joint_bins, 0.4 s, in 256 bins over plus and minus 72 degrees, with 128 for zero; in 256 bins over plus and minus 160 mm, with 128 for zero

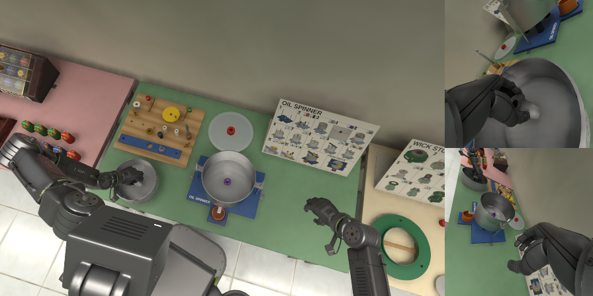R joints 77 87 -86 112 112 -53 -46, 424 -328 1148, 0 0 -100, 49 87 0, 28, tips 13 19 104, 18 60 106, 3 60 105, -11 60 102, -23 62 92. L joints 36 78 -114 108 -59 -27 125, 248 339 854, 1 0 -100, -91 42 -1, 23, tips 13 -21 104, 20 -56 105, 5 -56 105, -8 -33 49, -18 -34 44. Torso joints 915. Base. Camera 159 -107 2055, 33 15 -93, 50 -86 3

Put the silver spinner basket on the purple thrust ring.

128 128 128 128 128 128 128 89 128 128 128 128 128 128 128 128 128 128 128 128 128 128 128 136 149 131 152 151 136 101 25 128 127 128 128 128 128 128 128 128 128 127 127 128 127 127 128 128 128 128
